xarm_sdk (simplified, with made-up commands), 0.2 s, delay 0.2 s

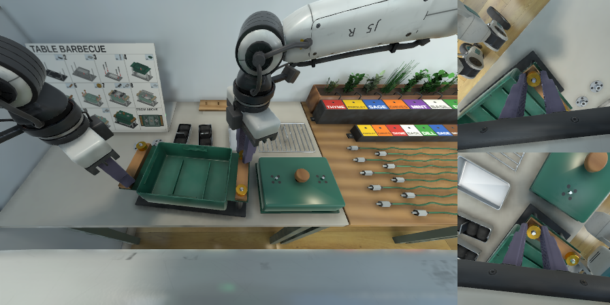R 388 -41 939, 0 0 -100, -92 -40 -1, 25. L 319 255 939, 0 0 -100, 60 80 0, 26. Base. Head 0 55. Camera 142 0 1295, 57 0 -82, 0 -100 0
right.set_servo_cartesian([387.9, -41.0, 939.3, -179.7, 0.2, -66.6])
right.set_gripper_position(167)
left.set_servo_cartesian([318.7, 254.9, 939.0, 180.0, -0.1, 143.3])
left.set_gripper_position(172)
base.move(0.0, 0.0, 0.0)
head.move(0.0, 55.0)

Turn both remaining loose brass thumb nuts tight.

right.set_servo_cartesian([387.8, -42.0, 938.3, -179.8, -0.2, -82.8])
right.set_gripper_position(266)
left.set_servo_cartesian([319.6, 254.7, 939.1, 180.0, -0.1, 126.0])
left.set_gripper_position(272)
